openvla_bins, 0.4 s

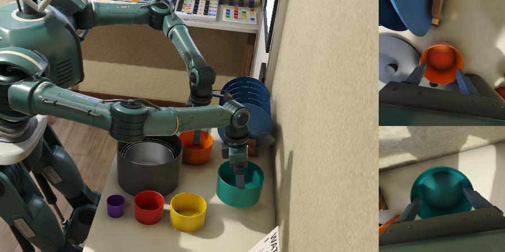R 145 143 1511, 13 83 54, -8 55 -83, 103. L 26 22 1736, -8 82 56, -8 56 -83, 72. Base. Camera 1081, 8 -82 -56

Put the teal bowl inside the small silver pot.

81 72 119 128 128 128 250 128 128 128 128 128 128 167 128 128 128
